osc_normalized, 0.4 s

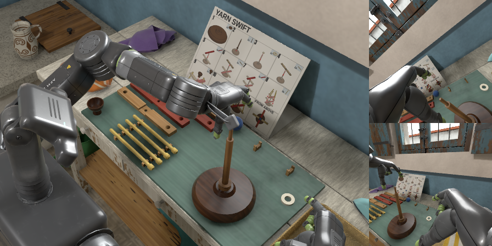R 386 -386 325, 13 70 -71, 94 14 31, 71, tips 15 -12 123, 15 105 124, 7 44 75, -10 40 67, -21 39 60. L 498 -108 346, 26 1 -97, -96 -6 -26, 96, tips 15 12 123, 24 -106 124, 7 -106 125, -10 -40 66, -21 -39 60. Base. Camera -108 -576 1119, 48 50 -72, 73 -69 0

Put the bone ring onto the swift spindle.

[0.307, 0.179, -0.190, -0.265, 0.028, 0.049, 0.03, 0.000, 0.107, -0.005, 0.003, -0.118, -0.024, 0.000, 0.000, 0.000, 0.000, 0.000, 0.000, 0.000, 0.000, 0.000, 0.197, 0.366, 0.024, -0.005, 0.058, -0.015, -0.49, 0.000, -0.113, 0.009, 0.000, 0.100, 0.010, 0.000, 0.090, 0.006, 0.000, 0.000, 0.000, 0.000, 0.000, 0.000, -0.001, -0.002, 0.000]
